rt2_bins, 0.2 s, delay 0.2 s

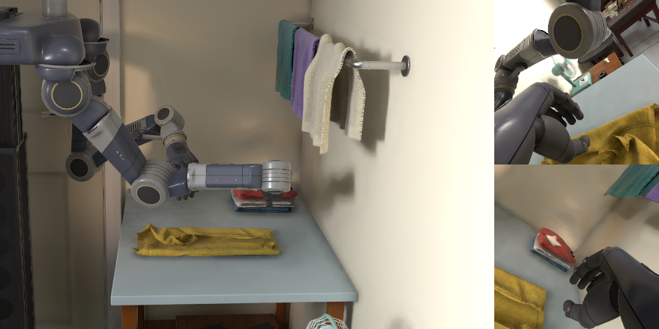R 572 -80 148, 10 48 -87, 14 86 49, 25, tips 15 28 124, 21 67 125, 4 68 125, -13 68 122, -28 70 109. L 340 -27 142, 11 -29 -95, -16 94 -31, 24, tips 15 -28 124, 21 -67 125, 4 -68 125, -13 -68 122, -28 -70 109. Base. Camera 288 -1722 740, 13 95 -29, 99 -12 5

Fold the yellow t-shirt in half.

0 129 122 121 114 135 107 185 128 128 128 128 128 128 128 128 128 128 128 128 128 128 128 149 142 122 135 136 146 185 128 128 128 128 128 128 128 128 128 128 128 128 128 128 128 128 128 128
